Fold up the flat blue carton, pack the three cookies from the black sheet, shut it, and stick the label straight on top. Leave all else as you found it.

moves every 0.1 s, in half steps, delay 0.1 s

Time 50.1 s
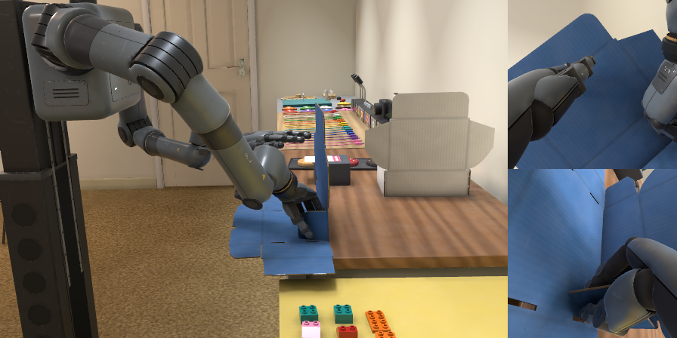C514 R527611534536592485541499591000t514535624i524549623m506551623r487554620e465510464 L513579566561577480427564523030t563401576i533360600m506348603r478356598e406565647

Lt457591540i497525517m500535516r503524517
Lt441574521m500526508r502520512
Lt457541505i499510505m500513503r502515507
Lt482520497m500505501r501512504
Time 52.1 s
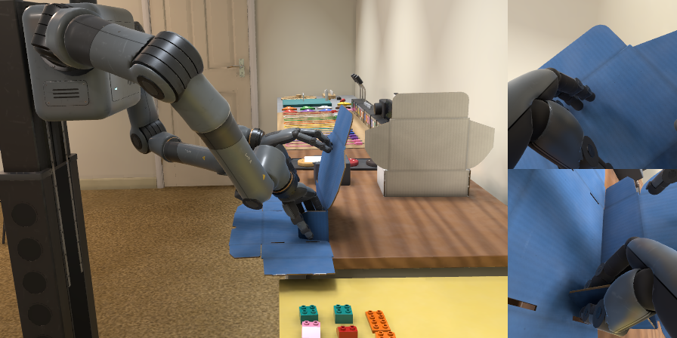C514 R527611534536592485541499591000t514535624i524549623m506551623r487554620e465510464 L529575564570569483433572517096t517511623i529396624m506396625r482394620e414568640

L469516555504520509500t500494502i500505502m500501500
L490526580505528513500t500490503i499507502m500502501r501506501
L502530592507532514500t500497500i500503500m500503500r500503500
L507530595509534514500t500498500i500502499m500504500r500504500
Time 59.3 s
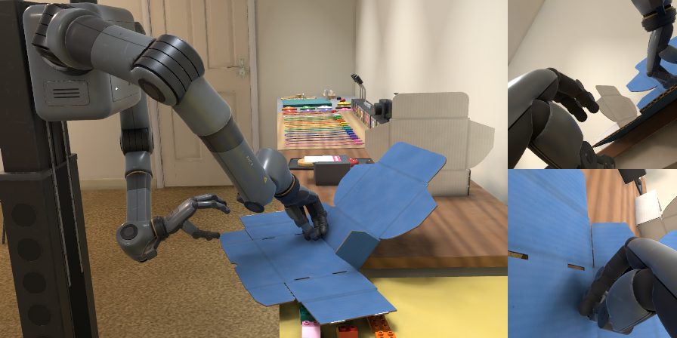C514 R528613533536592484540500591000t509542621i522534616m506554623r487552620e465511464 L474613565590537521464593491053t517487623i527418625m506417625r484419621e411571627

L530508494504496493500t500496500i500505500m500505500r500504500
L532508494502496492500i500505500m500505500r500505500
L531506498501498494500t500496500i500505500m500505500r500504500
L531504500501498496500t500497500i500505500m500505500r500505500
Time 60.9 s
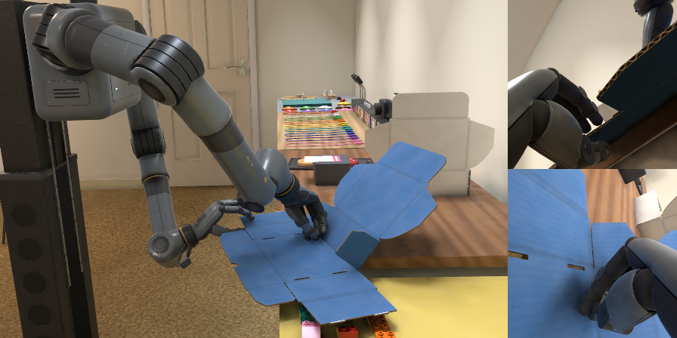C514 R528613533536592484540500591000t509542621i522534616m506554623r487552620e465511464 L491615566593528525473596492020t517473623i525437625m506436624r486435621e421571619

Lt500496500i500505500m500505500r501506500
Lt499496500i500505500m500505500r501506500
Lt499496500i500505500m500505500r501506500
Lt500496500i499505500m500505500r501506500
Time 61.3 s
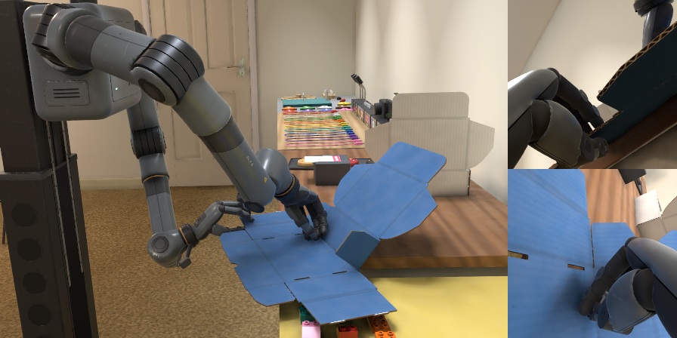C514 R528613533536592484540500591000t509542621i522534616m506554623r487552620e465511464 L491615566593528525473596492007t517467623i524443625m506443625r487444621e421571619

Lt500496500i499506500m500505500
Lt500496500m500505500r500503499
Lt500495500i500501499m500500499
Lt501493498i500505498m500502499r500502499
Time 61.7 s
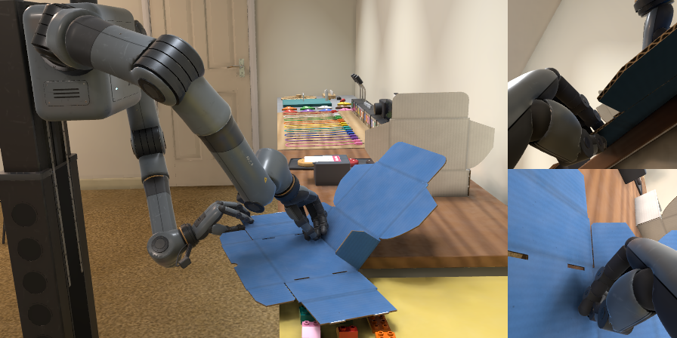C514 R528613533536592484540500591000t509542621i522534616m506554623r487552620e465511464 L491615566593528525474596492001t517464624i524447626m506446625r487447621e421571619

Lt502486494i499510496m500504497r500502499
Lt503480491i499514494m500507496r500503499
Lt502481492
hold
Li499513495m500506498
hold
R491528502
R491514502
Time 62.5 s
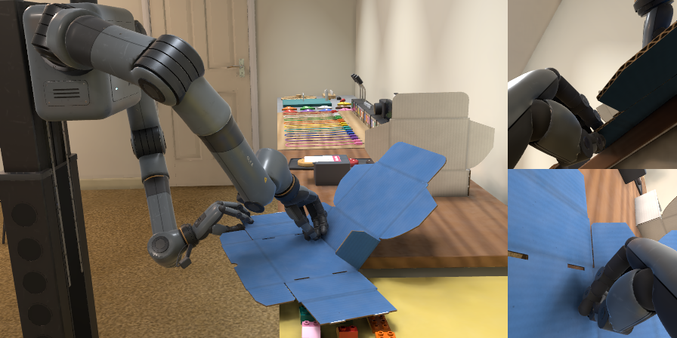C514 R528613533536592484541500591000t509542621i522534616m506554624r487552620e465511464 L491615566593527525474596492000t516463623i524448625m506447624r487448621e421571619

R489496502t508513496i501509505
R491480504t507508498i501511506m500498499r500502501
R500466502t505498501i501514506m500501500r500504501
R502458500t503490502i501517505m500504500r499508501 L502502500
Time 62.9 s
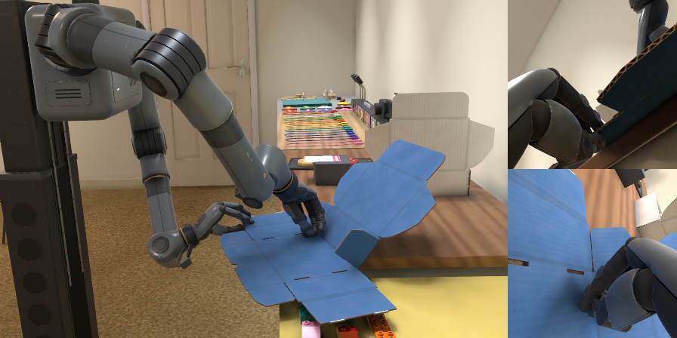C514 R527609534535593485540500592000t511545621i523540619m506556624r487554620e465507463 L491615566593528525473596492000t516463623i524448625m506447624r487448621e421571619

R500460500t504492502i501513504m500501500r500504501
R500462500t503487502i502520505m500506500r499507500
R500466498500500502500t504494502i501511503m500502500r500502500 L504502503
R507472495501498506500t502494501i501510501m500505500r500505500 L506502520500502500500
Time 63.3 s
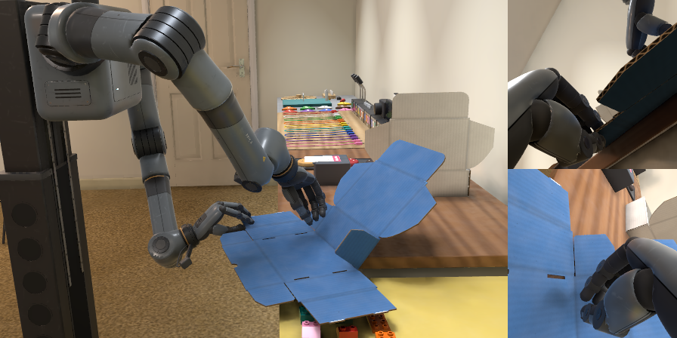C514 R527601534534593485540500592010t515533623i525559624m506561624r486561621e465499462 L491615566593528525473596492000t516463623i524448625m506447624r487448621e421571619

R511480494502494511500i500504500m500502500r500502500 L511500537500506500500
R516482493503492515500t501497500i500504500m500503500r500503500 L515502548502508500500
R516480491505492515500 L514502552500508502500
R516478491505492515500t500498500i500502500m500502500r500502500 L514502552500508502500
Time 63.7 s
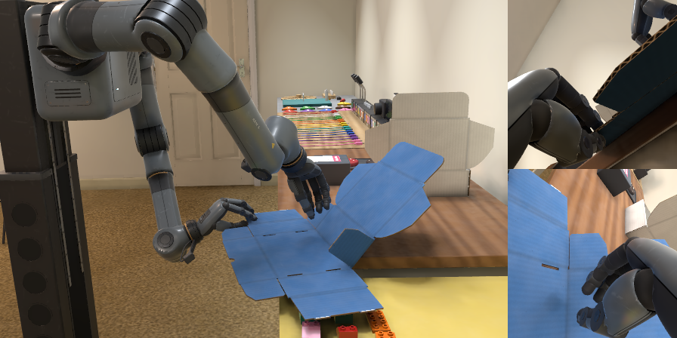C514 R530596532526596490536500593017t517530624i525564625m506564624r486564621e466492464 L494615575594528520473596494000t516463623i524448625m506447625r487448621e422570629

R516480489505492517500t500497500i500502500m500502500r500502500 L514502552500508500500
R518478493505492517500t500498500 L516500552500506500500t504480492r500503499
R518480493505492517500t500498500i500502500m500502500r500502500 L516502552500506500500
R518480493505492517500 L516502552500508500500
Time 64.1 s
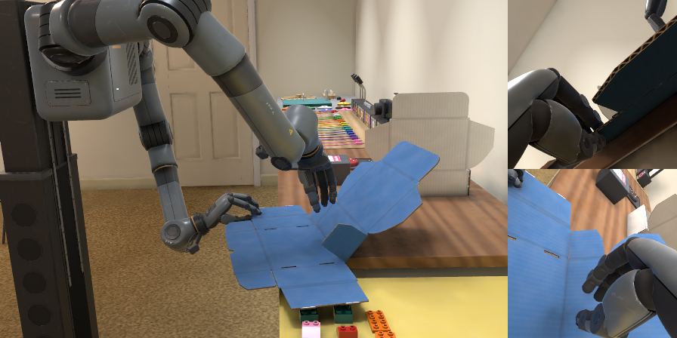C514 R532592531516599494530501595021t517528624i525566625m506566624r486566621e468488466 L497614584595528516473596495000t517463623i524448625m506447625r487448621e423568637

R516478489505492517500t500498500r500502500 L516502552500508500500
R516480489505494517500i500501500m500501500 L516502550500508500500
R518480491505494515500t500498500i500502500m500501500r500502500 L516502550500508502500
R516484491505492515500m500501500r500501500e511508516 L516502550500508502500
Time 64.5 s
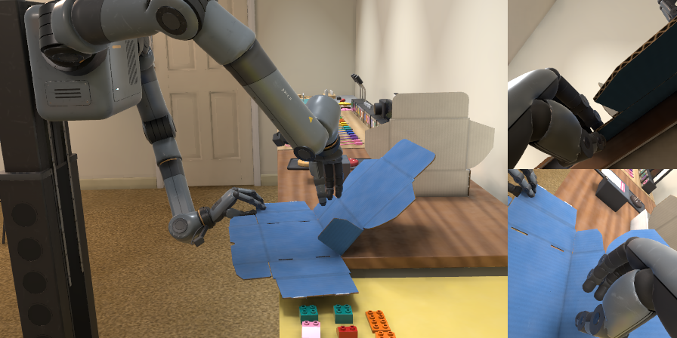C514 R535587529504600499525500597024t516526623i525567624m506567624r486568621e471485471 L500614595596527510473596497000t517463623i524448625m506447625r487448621e424565647

R514488493503492517500t500498500m500502500r500501500e511516516 L516502552500508500500
R511494494503492517500i500501500r500501500e509524514 L516502550500508500500
R509498496503492517500i500501500m500502500e511530516 L518502551500508500500
R509504498505492517500i500501500r500501500e513536519 L518502551500508500500
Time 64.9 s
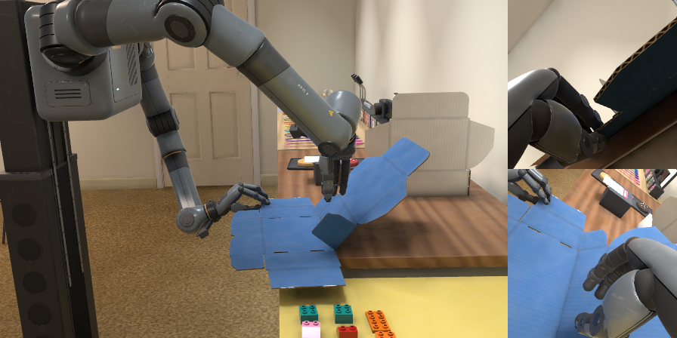C514 R538584527490599502518500598028t516525623i526569625m506569624r485569621e474490475 L504614606596527503473596499000t517463623i524448625m506447625r487448621e426559657

R506510499503492517500t500498500i500502500m500501500r500502500e515540525 L516502550500508502500
R504512501503492517500m500501500e515542529 L517502548500506502500
R502514500503492515500i500501500r500501500e513544529 L514502542500506500500
Re506530520 L511502529
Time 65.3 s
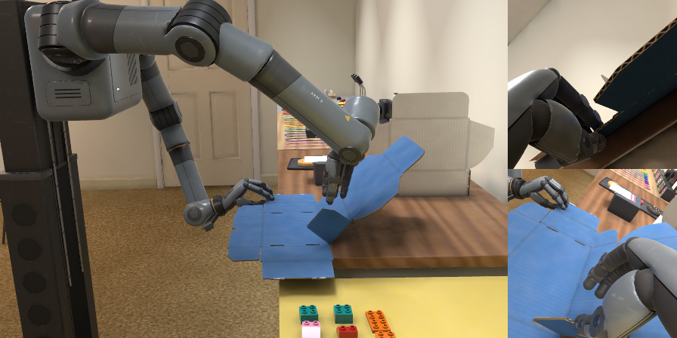C514 R538586527479598503513500599031t516523623i526571625m506570624r485571621e476497479 L507614615596527498473596500000t517463623i524448625m506447625r487448621e427556661

R502504500499498504500
hold
hold
hold
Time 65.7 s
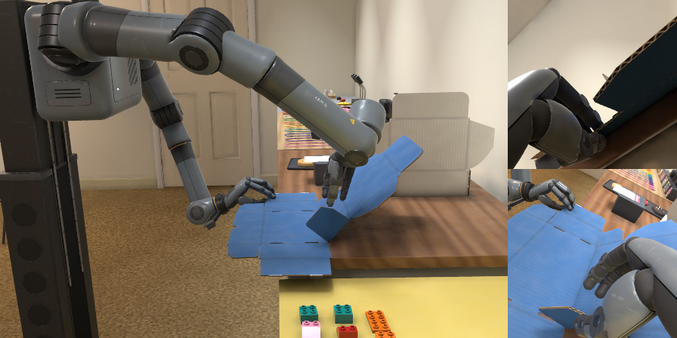C514 R538587527476597503511500599031t516523623i526571625m506571624r485571621e477500482 L508614617596527497473596500000t517463623i524448625m506447625r487448621e428555662

R500500500
R498508500t501502500i500499500r500499500
R496522499500502500500t501506499i500497500m500498500
R494536499500504500500t500501500i500501500m500499500r500497500
R494540499t500505499i500498499m500498499r500498500
R494538499500502500500t500500501i500498500m500498500r500498500
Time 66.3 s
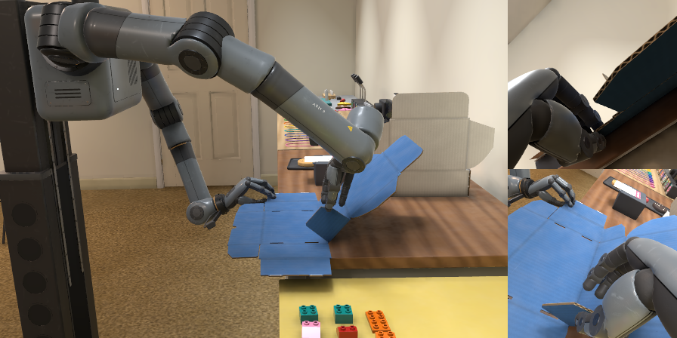C514 R537593526476597503513500599027t517526623i526570625m506569624r485569621e476504482 L508614617596527497473596500000t517463623i524448625m506447625r487448621e428555662

R494538499500502500500t500502500i500498500m500499500r500498500
R496528499500502498500t501507499i500496500m500498500
R498514500t500499500i500499500m500499500
Rt500502500i500499500
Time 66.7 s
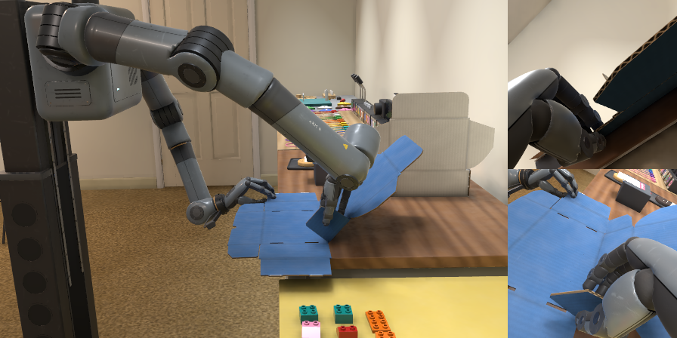C514 R536599526476597504514500599022t517529623i525567624m506568624r486567621e476508483 L508614617596527497473596500000t517463623i524448625m506447625r487448621e428555662

Rt499496501
Rt500503500i500497500m500496500r500495500
Rt500503500
Rt500504500i500496500m500496500r500495500
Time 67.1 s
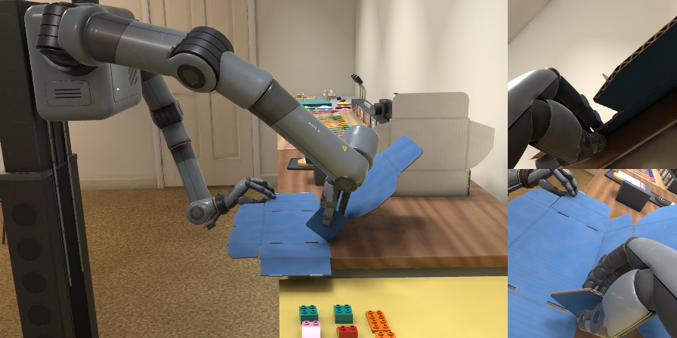C514 R536599526477597504514500599019t517530623i525565624m506565624r486564621e476508483 L508614617596527497473596500000t517463623i524448625m506447625r487448621e428555662

Rt500503500i500496500m500496500r500495500
Rt500503500m500496500r500495500
Rt500503500i500496500m500496500r500495500
Rt500503500i500496500m500496500r500495500
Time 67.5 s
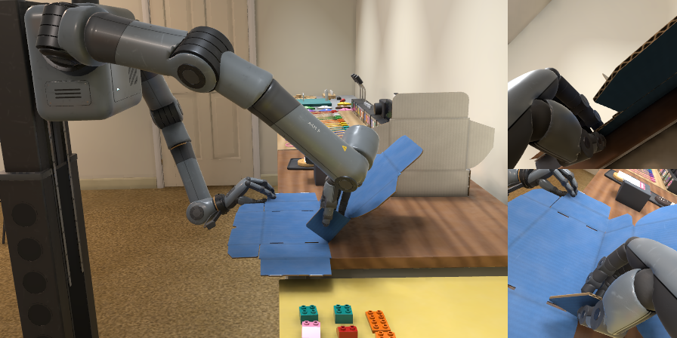C514 R536599526477597504514500599010t517534623i525560624m506560624r486559621e476508483 L508614617596527497473596500000t517463623i524448625m506447625r487448621e428555662

Rt500499500i500496500m500496500r500500499
Ri500496500m500495500r500500499
Ri500496500m500495500
Ri500496500m500495500
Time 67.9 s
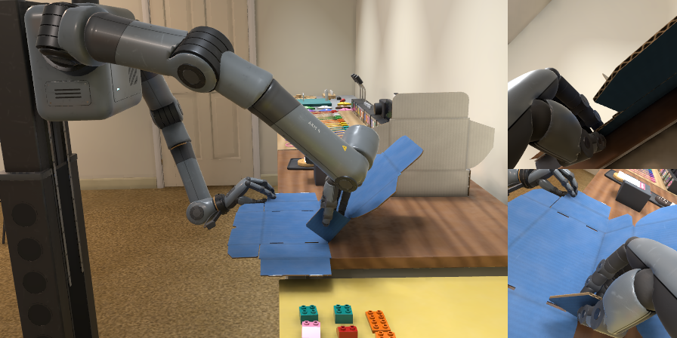C514 R536599526477597504514500599006t517533623i524556624m506555624r486559621e476508483 L508614617596527497473596500000t517463623i524448625m506447625r487448621e428555662

Rt500501500i500499500m500500499
Rt501508498i500498499m500500499
Rt501515495i500495497m500498498r500498499 Lt502481492
Rt502517495i499493497m500495498
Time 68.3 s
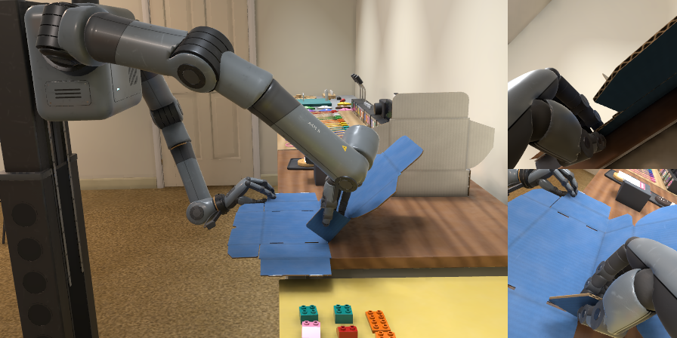C514 R536599526477597504514500599001t517536623i524552623m506555624r486559621e476508483 L508614617596527497473596500000t517463623i524448625m506447625r487448621e428555662

Rt501513496r500497499
R496500501499504494500m500493497
R485502505496512481500i499493497m500492497
R474504509494516470500r500497499
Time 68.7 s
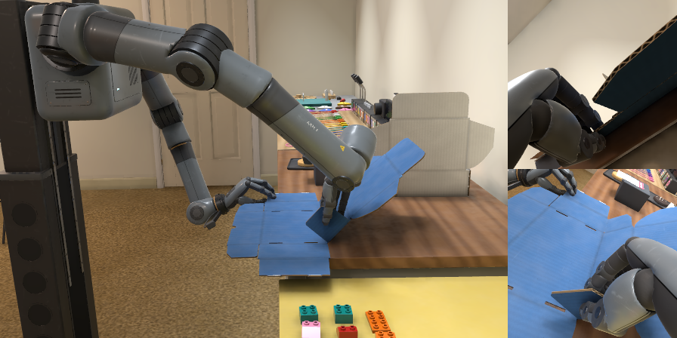C514 R536600527480598504516500599000t517538622i524552623m506555624r486558621e476507481 L508614617596527497473596500000t517463623i524448625m506447625r487448621e428555662

R469506512493516466500
R471508513491516465500
R473512513491516465500
R475514513490516467500
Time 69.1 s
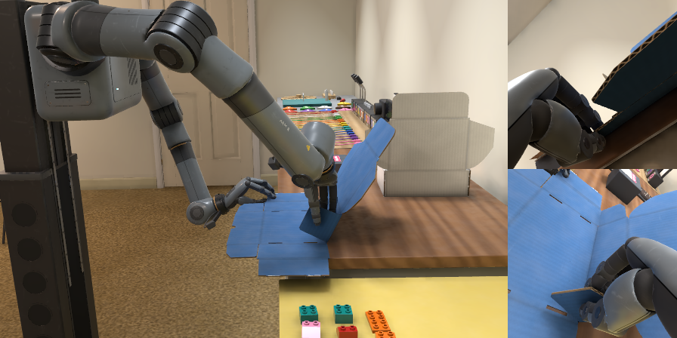C514 R530601529509600497529500596000t517538623i524551623m506553624r487557620e468498466 L508614617596527497473596500000t516463623i524448625m506447625r487448621e428555662

R475516513490518467500
R479518514490516469500
R481522513491514474500
R488526510493510482500
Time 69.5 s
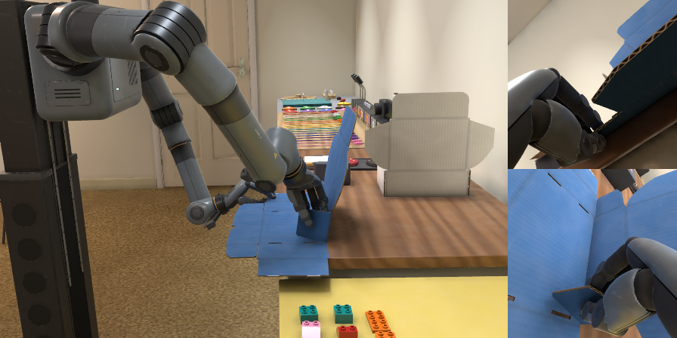C514 R527604532530595487541500591000t517538623i524552623m506552624r487556620e465500463 L508614617596527497473596500000t516463623i524448625m506447625r487448621e428555662

R493532505496506491500
R498540502497502495500
R502548498t503513496i499492497m500496498r500503502 L502504500
R504550499
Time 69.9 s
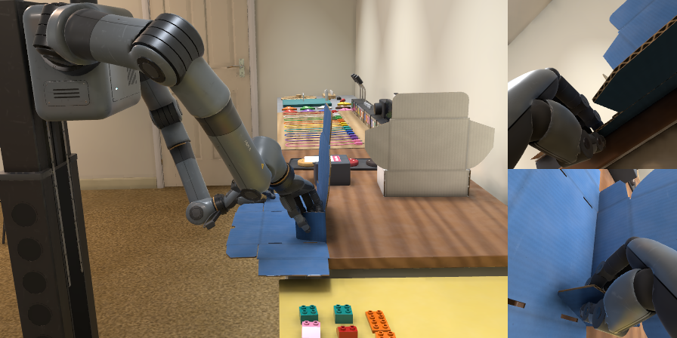C514 R526609533536592484543499590000t515537623i524552623m506552624r487554619e465505463 L508614617596527497473596500000t516463623i524448625m506447625r487448621e428555662

R504548499
R504540499
R501534496t503515495i500495498m500498499r500501500 Lt504481493
hold
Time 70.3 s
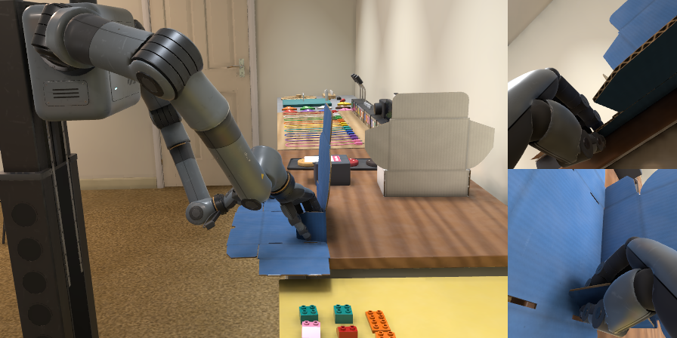C514 R526612533536592484543499590000t515536623i524550623m506551623r487553620e464509463 L508614617596527497473596500000t517463623i524448625m506447625r487448621e428555662

hold
R501532494
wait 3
R501534494
hold
hold
R501534494499500506500 Lt501490497i500507498m500503499r500501499
Lt499500500i500501500m500501500r500501500
L504504499t500501500i500499500m500499500r500499500
Lt500501499i500497500m500498499r500498500
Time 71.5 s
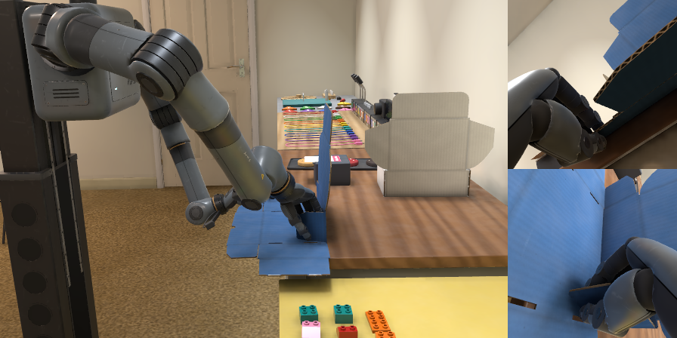C514 R526612533536592484543499590000t515536623i524550623m506551623r487552619e465509463 L507614617596527497473596500001t517464624i524447626m506447625r487448621e428555662

L506504499t500502499i500496500m500498499r500497500
Lt500502500m500497500r500497500
Lt500508500i501488500m500490500r499490500
Lt500509501i501488500m500489500r499491499
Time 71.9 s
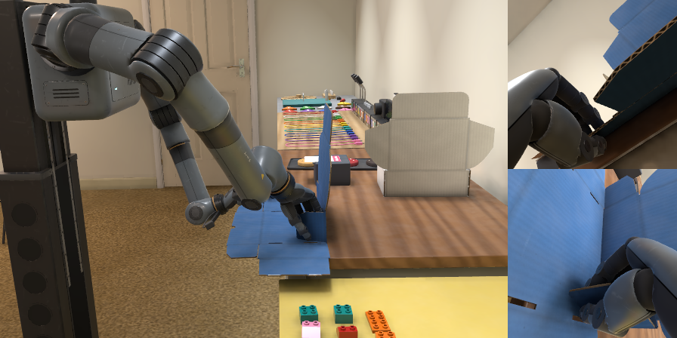C514 R526612533536592484543499590000t515536623i524550622m506551623r487552619e465509463 L507614617596527497473596500005t517466623i524444625m506444624r487445621e428555662

Lt500506500i501492499r499492499
Lr499494500
hold
hold
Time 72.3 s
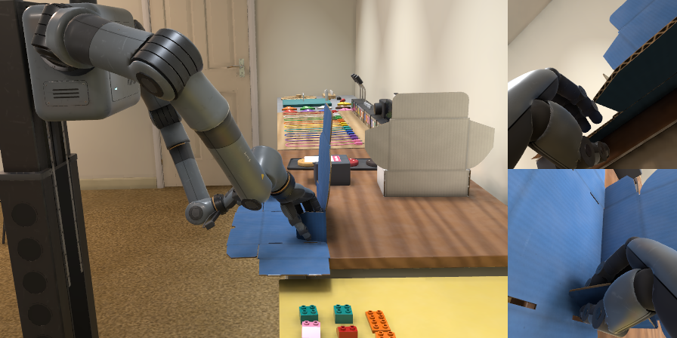C514 R526612533536592484543499590000t515536623i524550622m506551623r487552619e465509463 L507614617596527497473596500023t517473623i525434625m506434624r486434621e428555662

L494502501501500504500i500499500m500499500
L473500505500498510500r500499500
L458496508500494518500t500502500i500498500m500498500r500498500
L458488508499492524500i500498500
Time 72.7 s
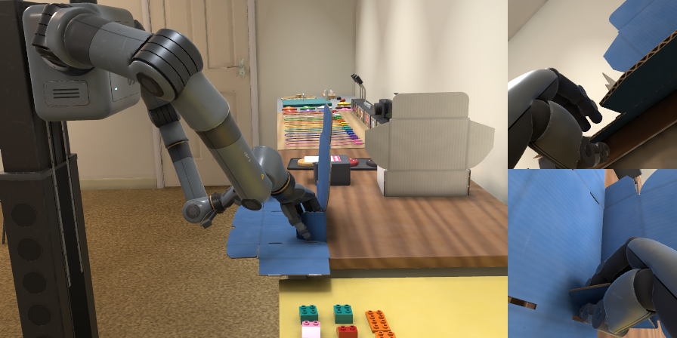C514 R526612533536592484543499590000t515536623i524550622m506551623r487552619e465509463 L504614618595530498470595500024t517474623i525433625m506433624r486433621e426554664

L470478506498492530500t500503500i500497500m500497500r500498500
L489466502498490538500i500498500m500498500
L502458498498490542500t500502500i500498500m500497500r500497500
L509454498495492544500t500502501r500498500e495438546
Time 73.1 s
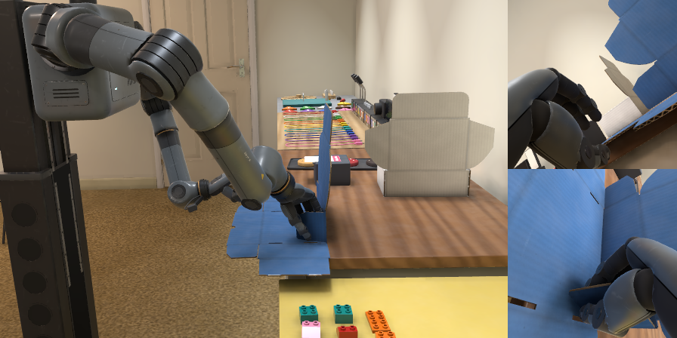C514 R526612533536592484543499590000t515536623i524550622m506551623r487552619e465509463 L496609619584554504446584496030t516476623i526430625m506430624r485430621e418542677

L513454498497494546500t500503501i500498500m500498500r500497500e502436541
L517458497499496545500i500498500e506442532
L521464496500502541500i500498500m500499500
L529468498501510537500m500499500
